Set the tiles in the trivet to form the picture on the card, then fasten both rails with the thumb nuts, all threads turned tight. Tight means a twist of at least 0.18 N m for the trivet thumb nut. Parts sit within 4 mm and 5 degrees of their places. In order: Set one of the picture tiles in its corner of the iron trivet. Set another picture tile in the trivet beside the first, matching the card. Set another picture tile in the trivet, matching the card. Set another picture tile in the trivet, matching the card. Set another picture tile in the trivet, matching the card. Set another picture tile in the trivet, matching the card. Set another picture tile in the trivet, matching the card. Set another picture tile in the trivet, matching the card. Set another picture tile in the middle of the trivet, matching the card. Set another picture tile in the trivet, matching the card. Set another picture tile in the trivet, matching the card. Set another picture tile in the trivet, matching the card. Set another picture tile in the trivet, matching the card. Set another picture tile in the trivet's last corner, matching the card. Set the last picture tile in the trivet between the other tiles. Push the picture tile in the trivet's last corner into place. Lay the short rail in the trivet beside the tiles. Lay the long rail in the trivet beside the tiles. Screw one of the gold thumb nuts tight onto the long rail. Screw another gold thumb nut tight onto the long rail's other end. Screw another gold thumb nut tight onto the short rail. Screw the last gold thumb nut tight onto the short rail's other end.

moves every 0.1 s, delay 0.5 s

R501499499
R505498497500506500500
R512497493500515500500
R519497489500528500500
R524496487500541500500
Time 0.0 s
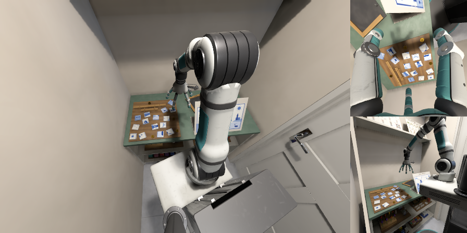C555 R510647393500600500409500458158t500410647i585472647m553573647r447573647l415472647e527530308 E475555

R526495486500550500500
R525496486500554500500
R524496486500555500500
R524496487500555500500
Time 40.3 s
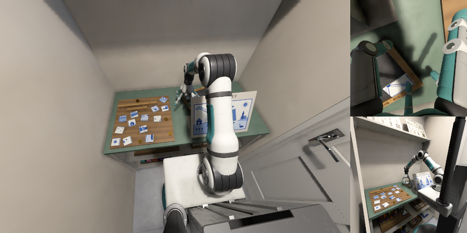C556 R517674408495599484456512589115t500435647i611464631m538553647r462553647l389464631e533554333 E492556

R447498468500501499500
R447499468501501499500
R447499468501501499500
R447499468500501499500
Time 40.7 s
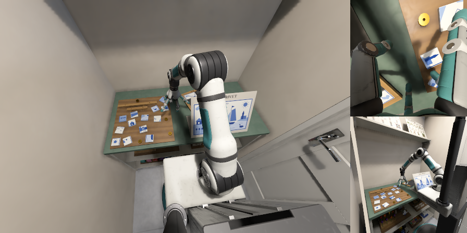C556 R493674394498599486458512590115t500435647i611464631m538553647r462553647l389464631e522550326 E492556

R447499468500501499500
R447499468501501499500
R447500468501501499500
R449502469500500499500
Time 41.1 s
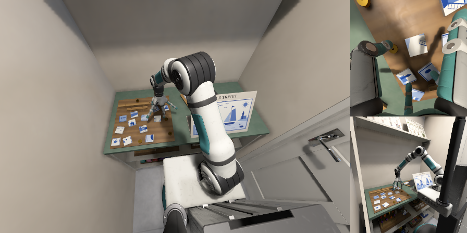C556 R470674380501599487459512591115t500435647i611464631m538553647r462553647l389464631e511549319 E492556

R452503471500500499500
R462504477
R474506484
R488508491
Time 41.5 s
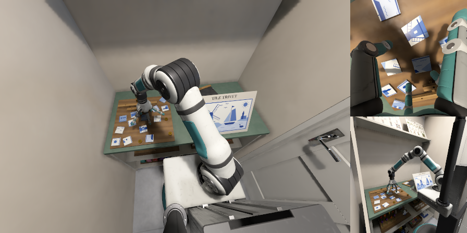C556 R446674366503599488461512591115t500435647i611464631m538553647r462553647l389464631e500552314 E492556

R496508496
R500505499
hold
hold
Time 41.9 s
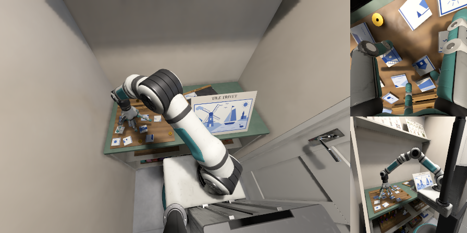C556 R427676355505599489462513591115t500435647i611464631m538553647r462553647l389464631e491557311 E492556

hold
hold
hold
R502498499
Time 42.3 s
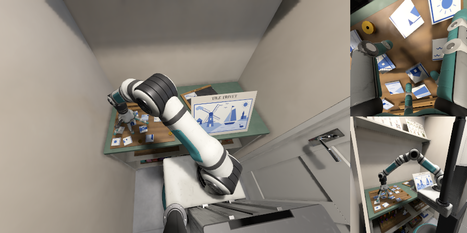C556 R425679354505599488462513591115t500435647i611464631m538553647r462553647l389464631e490559311 E492556

hold
R502499500
hold
R501499499
R501499499
R501504499
R502509499
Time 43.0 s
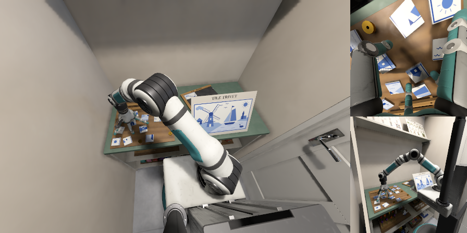C556 R425679354504599488462512591115t500435647i611464631m538553647r462553647l389464631e490558311 E492556

R502510499
R501508499501501500500t500501500m499498500r501498500
R501505499t500505500m497496500r503495500
R501503499500500500500t500508500m495493500r505493500
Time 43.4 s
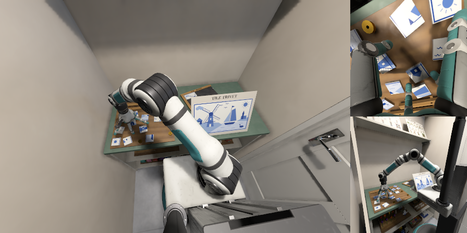C556 R425680354504599488462512591115t500435647i611464631m538553647r462553647l389464631e490559311 E492556

R501501500t500510500m494492500r506491500
R501501500t500501500i501500499m499498500r501498500l499500499
R501501500t500503500i499501501m497496500r503496500l501501501
R501501500t500508499i496502504m494493499r506493499l504502504
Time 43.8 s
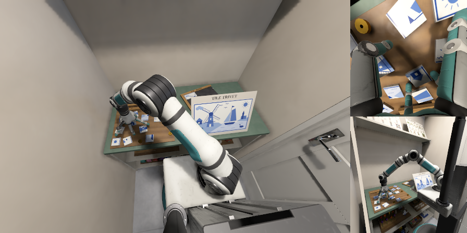C556 R425684354504599489462512592112t500436647i611464631m538552647r463552647l389464631e489560312 E492556

R500501501t500510498i494502505m493492499r507492499l506502505
R500501501t500514497i493502505m490488498r510488498l507502505
Rt500497501i504498496m498501501r503501501l496498496
Ri508497493m498503501l492497493
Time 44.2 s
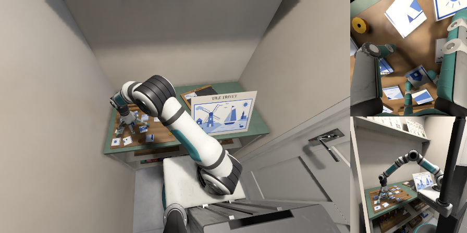C556 R425684354504599489462512592099t500442647i610464631m534546646r466546646l390464631e488561312 E492556

R501497499m498505501r502505501
R501494500m497505501r503505501
R501488500m496503500r504504500
R501483499m495502500
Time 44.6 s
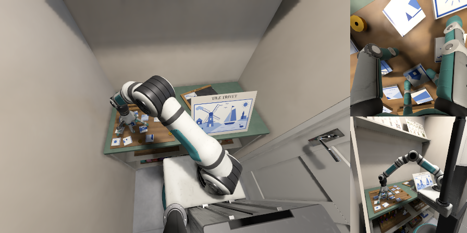C556 R425685355504599489462512592083t500455645i604466636m533539646r467539646l396466636e488562312 E492556

R501488499r505501500
R501495499m495499500r505499500
Rm494499499r506498499
Rm494498499
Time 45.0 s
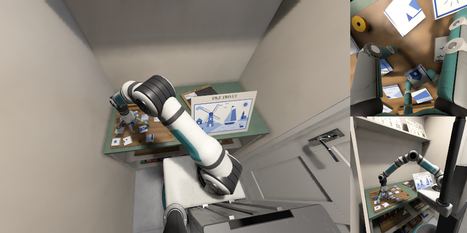C556 R425682355505599489462512592094t500447647i613463629m534545647r466545647l387463629e489561312 E492556

R501498500t500498500m495499499r505499499
R503492501r505499499
R508487502
R522487508r506498499
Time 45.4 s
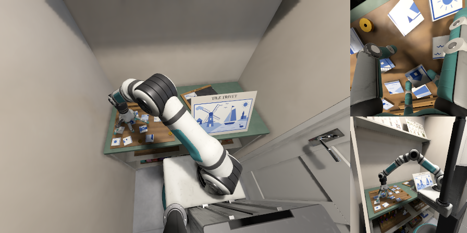C556 R425679355505599489462512592096t500447647i613463629m533546647r466546647l387463629e490559311 E492556

R537489516500499500500m494499499
R549492522
R557495525m494498499r506499500
R561497526
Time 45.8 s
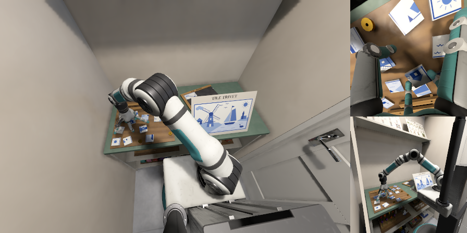C556 R426677355505599489462512592096t500445647i613463629m533546647r466546646l387463629e491558311 E492556

R560497527501499500500
R560498527m493498500r507498500
R561499527500499499500
R561499527500499499500
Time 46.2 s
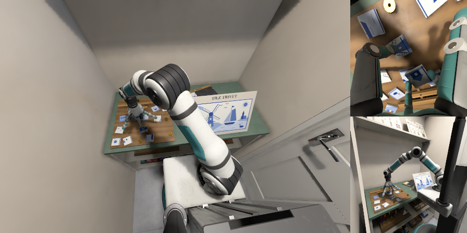C556 R446674365504599488461512591096t500445647i613463629m534546646r467545646l387463629e501551314 E492556

R560499526r507498500
R560498526m493498500
R560498527501499499500
R561499527
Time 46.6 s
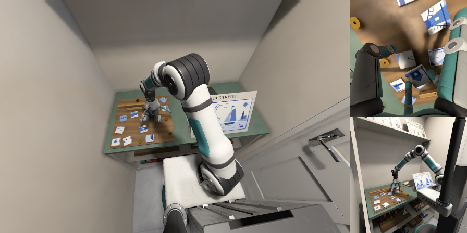C556 R472674377504599489460512591096t500445647i613463629m533546646r467545647l387463629e513547318 E492556

R560499526500499500500m493497499r508497499
R560499527
R560500527
R560501526501499499500m492498499
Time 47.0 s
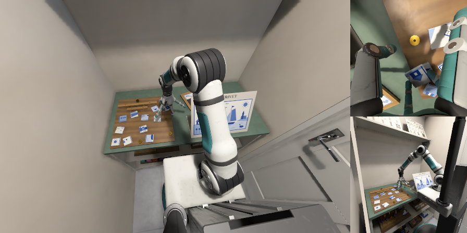C556 R498673389505599489459512590096t500445647i613463629m533545647r467545647l387463629e524546323 E492556

R557502524
R546503520
R533504515
R518506508r508498499
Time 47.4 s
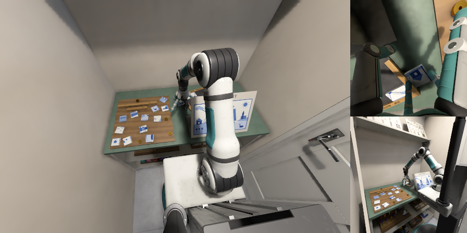C556 R523674401504599489458512590095t500445647i613463629m533544647r467545647l387463629e535549329 E492556

R508507502
R503504500m491499500
hold
hold
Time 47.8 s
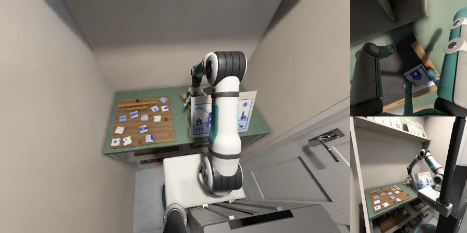C556 R543675410505599489457512590095t500445647i613463629m533544646r467545647l387463629e543554334 E492556

Rm491499499
Rr508499499
hold
R500499499
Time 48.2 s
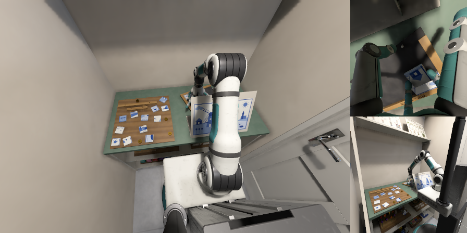C556 R546678411505599489457512590095t500445647i613463629m533545647r467544647l387463629e544555336 E492556

R499499499m491499499r509499499
hold
hold
hold
R502505500m490499499
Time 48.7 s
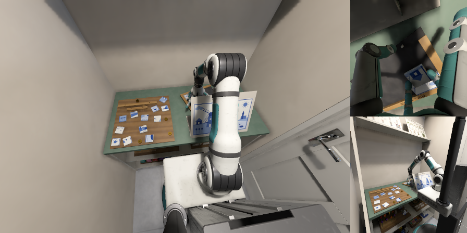C556 R546678411505599489457512590095t500445647i613463629m533545647r467545646l387463629e544555335 E492556

R502511500500499500500
R501512499
R500509499
R501506499
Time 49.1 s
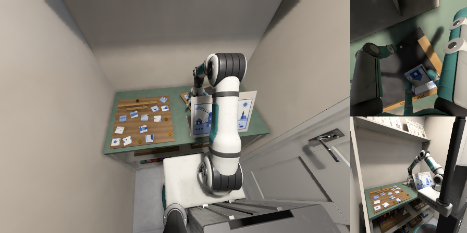C556 R545678411505599489457512590095t500445647i613463629m533545647r467545646l387463629e544555335 E492556

R501503499t500498500m491500499r509499500
Rt500494500m494504499r507503500
Rt500491500m497507499r504506500
Rt500491500m498509499r502508500
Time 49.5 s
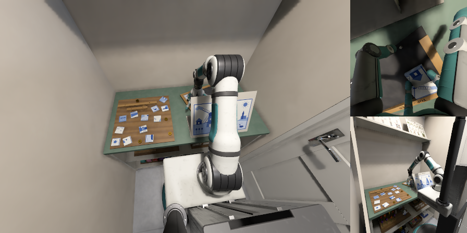C556 R545683411505599489457512589095t500445647i613463629m533545647r467545646l387463629e544558338 E492556

Rt500495500m499507500r501508500
Rm500505500r501506500
R500499500m500504500r500505500
Rm500503500
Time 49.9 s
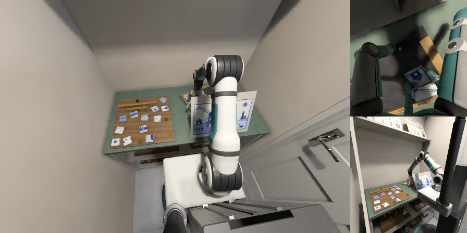C556 R546684411505599489457512589103t500440647i613463629m533549646r467548647l387463629e544558338 E492556

Rm500502500r500502499
Rm501502500r500501499
R501498499499500501500m501501500r499501499
R505496495496500507500m503498501r499500500
